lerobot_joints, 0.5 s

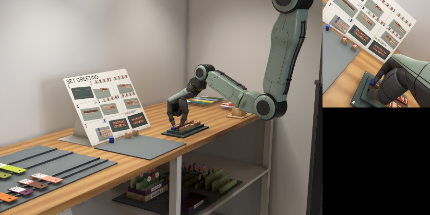R joints 47 4 108 5 -75 -8, 457 -352 909, 0 0 -100, 78 -63 0, 12, tips 19 35 149, 20 78 150, 8 52 89, -13 48 80. Torso joints 734. Base. Camera 586 1801 1419, -3 -98 -20, -100 2 1
{"j1.pos": 47.1, "j2.pos": 3.7, "j3.pos": 108.4, "j4.pos": 5.0, "j5.pos": -75.3, "j6.pos": -7.7, "grip.pos": 10, "thumb_x.pos": 19.3, "thumb_y.pos": 34.6, "thumb_z.pos": 148.7, "index_x.pos": 20.5, "index_y.pos": 78.2, "index_z.pos": 150.4, "middle_x.pos": 7.8, "middle_y.pos": 52.4, "middle_z.pos": 89.5, "ring_x.pos": -13.2, "ring_y.pos": 48.3, "ring_z.pos": 79.5, "t1.pos": 733.8, "forward.pos": 0.0, "left.pos": 0.0, "turn_left.pos": 0.0}

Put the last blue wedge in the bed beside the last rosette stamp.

{"j1.pos": 43.2, "j2.pos": 5.9, "j3.pos": 107.1, "j4.pos": 5.2, "j5.pos": -76.4, "j6.pos": -8.0, "grip.pos": 12, "thumb_x.pos": 19.3, "thumb_y.pos": 32.6, "thumb_z.pos": 148.7, "index_x.pos": 20.5, "index_y.pos": 80.2, "index_z.pos": 150.4, "middle_x.pos": 7.4, "middle_y.pos": 51.9, "middle_z.pos": 88.9, "ring_x.pos": -13.2, "ring_y.pos": 48.3, "ring_z.pos": 79.0, "t1.pos": 733.9, "forward.pos": 0.1, "left.pos": 0.0, "turn_left.pos": 0.0}
